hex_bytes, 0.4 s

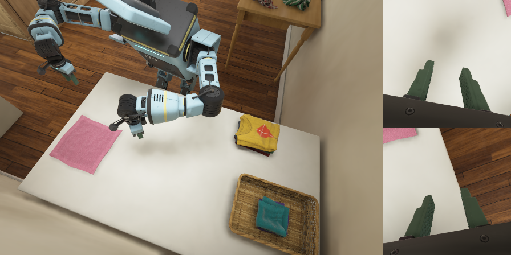R -601 792 683, -1 100 1, -90 -1 43, 40. L -204 783 380, 0 100 0, -36 0 93, 39. Base. Camera 969, 4 88 46, 100 -5 0

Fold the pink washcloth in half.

87E79E7FE7FE805637A3989D8C880B7FF8018D0A51800800800
